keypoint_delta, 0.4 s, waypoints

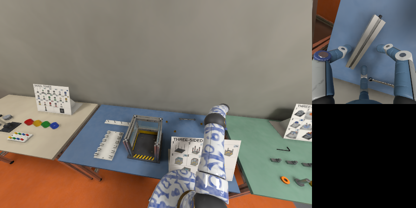R 495 791 542, 0 100 0, -99 0 15, 65, tips 0 -40 147, 35 20 147, -35 20 147. Base. Camera 853, 0 67 74, 100 0 0

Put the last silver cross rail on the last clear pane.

R498508500497500502506500500t500500500i500500500m500500500 B500500500
